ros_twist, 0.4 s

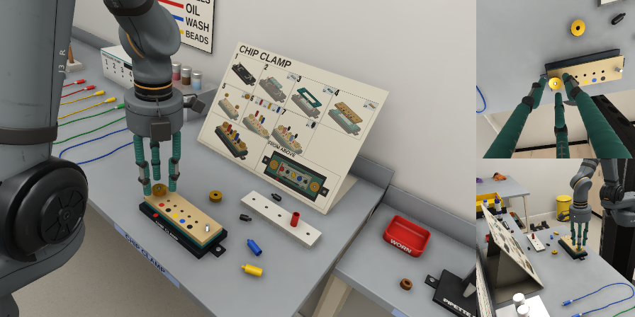R 324 -330 67, 0 0 -100, -56 -83 0, 42. Base. Camera -195 -233 502, 72 -39 -57, -40 -91 10

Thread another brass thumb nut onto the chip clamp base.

twist: {linear: {x: -0.001, y: 0.000, z: 0.005}, angular: {x: 0.00, y: 0.00, z: 0.00}}
gripper: {position: 0.042}
cmd_vel: {linear: {x: 0.000, y: 0.000}, angular: {z: 0.000}}
